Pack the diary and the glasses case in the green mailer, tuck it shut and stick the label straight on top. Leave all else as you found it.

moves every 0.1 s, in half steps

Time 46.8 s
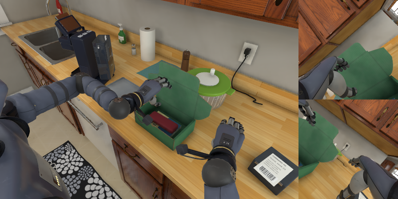C541 R558627345528582550541443571096t515488623i521606624m504606625r487607622l472604602e526621226 L513619394551568553452574452066t515494624i521413626m504413625r488412622l473410609e422618415

L519458516526500472500
L519458518526500472500
L521458518525502474500e497488504
L521458518525502474500e499482504
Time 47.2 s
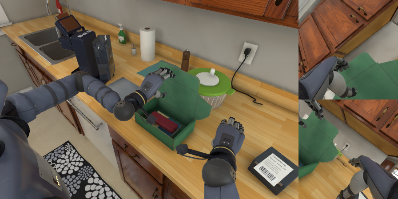C541 R558627345528582550541442571096t515488623i521606624m504606625r487607622l472604602e526621226 L517609398562545564468589468066t515494624i521413626m504413625r488412622l473410609e421617416

L519460518525500474500
L516466513521500478500
L513474509516502483500
L507486505
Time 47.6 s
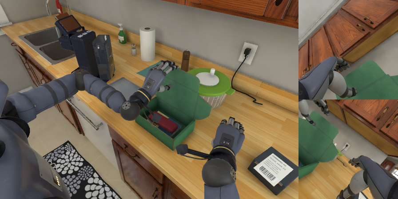C541 R558627345528582550541443571096t515488623i521606624m504606625r487607622l472604602e526622226 L521602401568527569481596481066t515494624i521413626m504413625r488412622l473410609e421615416

L501496504503500496500
hold
hold
Rt500504501i500496501m500496500r500496500l500497502 L515504515
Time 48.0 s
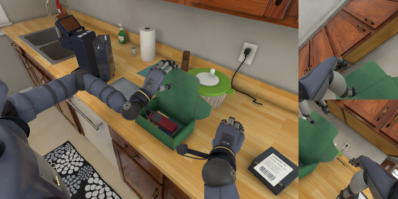C541 R558627345528582550541442571096t515488623i521605624m504606625r487607622l472604602e526622226 L521601402568526569482597482066t515494624i521413626m504413625r488412622l473410609e421615416

Rt500512501i500488501m500488500r500488500l500491505 L529508530
Rt500510501i500487501m500488500r500488500 L534512535e505500497
Rt500512500i500489500m500488500r500488500l501491504 L531516531e505500497
Rt500505501i500499500m500499500r500494500 L517524518e503508496
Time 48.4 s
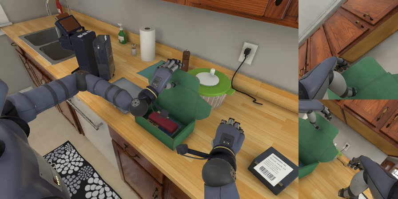C541 R558627345528582550541442571074t515502624i521590626m504592625r488592622l472594608e526621226 L528604409568526569482597482066t515494624i521413626m504413625r488412622l473410609e422616415

Rt501520500i500491500m500495500r500495500l500495502 L503530505e498516498
Rt500502500i500501500m500499500r500497500l500497501 L496524497505500495500e498516498
Rt500516499i500492500m500494500 L493512495513500488500e500510498
Rt499494499i500501500m500497500 L493508493515500485500i500502500r500501500
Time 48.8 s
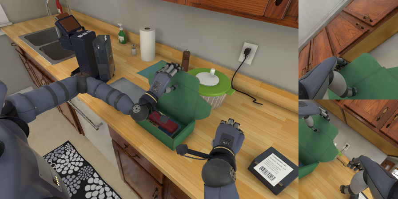C541 R558627345528582550541442571057t515515625i521586626m504588625r488588622l472590609e526621225 L527608408569518570487598487067t515493624i521410625m504413625r487411622l473410609e422618415

L495508495515500485500r500502500
Ri500502500 L493510495520500482500i500503500
L491512492525500476500i500504500r500503500
L491514492523498478500
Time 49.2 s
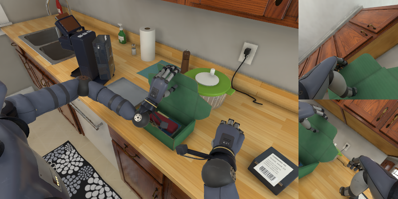C541 R558627344529582550541442571066t515507624i521587626m504587625r488588622l472590609e526621226 L525608406570498571502600502066t515494624i521411625m504413625r487411622l473410609e423622414

L493514495515500485500m499500500
L493518495505500495500i500504500
L493522493497500504500t500501500r500503499
L493528493492498509500t500502500i500506500r500505500
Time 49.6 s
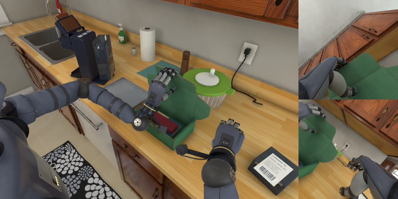C541 R558627344529582550541442571066t515506624i521587626m504587625r488588622l472590609e526621226 L523610404570494571504600504068t515493624i521408625m503411625r487408621l473409609e423624413

L493532495489500512500i499508500e496504501
L491534492487500514500i499510501r500508500
L489536492485500515500i500512501m501503500r501510500l499502501
L488534489483500515500i500513501r501510500l499502501
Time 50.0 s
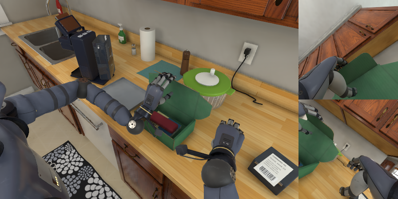C541 R558627344529582550541442571066t515506624i521587626m504587625r488588622l472590609e526621225 L521614401570504571496600497068t515494624i521410625m504412625r487411621l473409609e421625414

L486526487483500515500m500501500l499502501
L483522484482500517500i500508500
L483520484480500518500m500499500
L485522485480500520500i500504500r500502500l501501500e498498502
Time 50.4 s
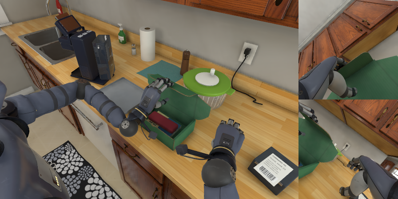C541 R558627344529582550541442571066t515506624i521587626m504587625r488588622l472590609e526621225 L517619397568524569484597483064t515494624i521416625m504413625r488416621l472410609e419627414

L486524487480500520500i500503500r500501500
L491528492482498517500i500503500r500500501
L496534497487498514500i500503500
L500536502489500512500r499500500
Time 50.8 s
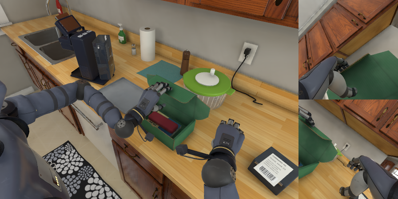C541 R558627344529582550541442571066t515506624i521587626m504587625r488588622l472590609e526621225 L515624395565537566474593473067t515494624i521413625m504412625r488414622l473411609e419627414

L498530502490500510500i500504501m500501500
L485512485r500499500
L466494467497500504500r500498500e502500498
L449480457m500502500e499494504
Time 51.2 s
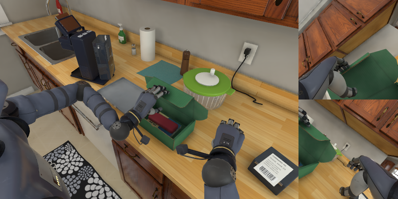C541 R558627345528582550541443571066t515506624i521587626m504587625r488588622l472590609e526621225 L510625391564542565471591470066t515494624i521413626m504412625r487413622l473411609e419629414

L440474466497504504500e488492508
L433478507496510507500e442484533
L430486553494516509500i499502499e389472556
L429490582494518509500i500498499e354462559
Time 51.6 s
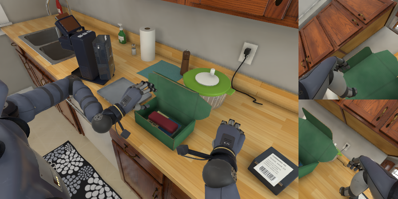C541 R559627345528582550541442571066t515506624i521587626m504587625r488588622l472590609e526621225 L496622395567547558464588470064t515494624i521417626m504413625r487413622l473411609e407625420

L429492590492520509500i500496500e336454545
L434494589492520511500i500496500e327450529
L438494588494520511500i500498500e331448507
L443504591494520509500e341454489
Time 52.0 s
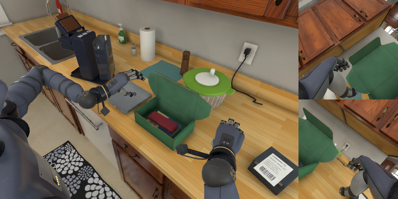C541 R558627345528582550541442571066t515506624i521587626m504587625r488588622l472590609e526621225 L483621413570555546453584472066t515494624i521413625m504413625r487413622l473411609e372615427

R501502504 L453518593492520509500
R504518523507494495500 L472540592492518509500
R510540543516488493500 L491558586494518509500
R517560560524482491500 L508572581496516507500
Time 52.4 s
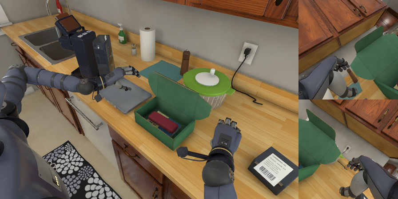C541 R559632351528577558534436569066t515506624i521587626m504587625r488588622l472590609e526625228 L478630432572561533444579475066t515494624i521413625m504413625r487413622l473411609e351611423

R517564571527480489500 L516574574496512507500
R512558562523484488500 L513564560497510505500
R509542547518488491500 L508546544497508504500
R503522525511494496500 L502526523
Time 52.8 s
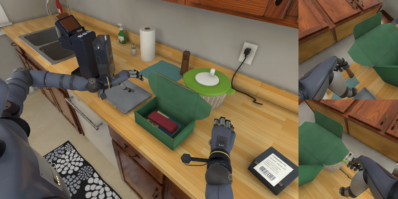C541 R562642363526566571523425562066t515506624i521587626m504587625r488588622l472590609e525637237 L480642443572564527440577477066t515494624i521413625m504413625r487413622l473411609e352616423

hold
R500500498
R500500498500500500500
hold
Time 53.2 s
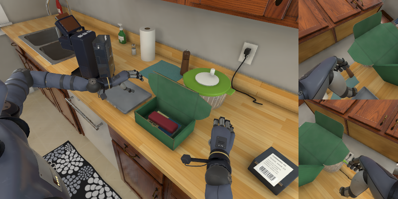C541 R562643364526564572522423560066t515506624i521587626m504587625r488588622l472590609e525638238 L480643444572564527440577477066t515494624i521413625m504413625r487413622l473411609e353616422

R499500504 L504500501
R503502517 L518500503
R506504532 L536502505e535500511
R506504542 L544506505
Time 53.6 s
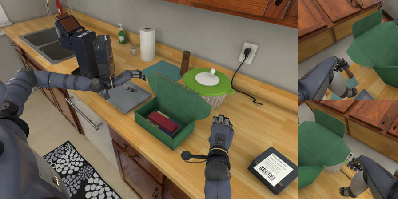C541 R563643368526564572522423560066t515506624i521587626m504587625r488588622l472590609e526639241 L485643444572564527440577478066t515494624i521413625m504413625r487413622l473411609e356617424

R502504541 L543506500
R490504529 L531504490
R481500515 L516498481
R476498499 L501498476
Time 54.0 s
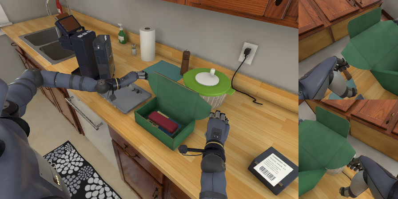C541 R561644374526564572522423561066t515506624i521587626m504587625r488588622l472590609e526642247 L491644442572564527440577477066t515494624i521413625m504413625r487413622l473411609e363618425

R478498489 L491500476
R478500489 L488500477
R475498493500498498500i501501499 L492500476
R472498497500494500500 L495500473500506500500
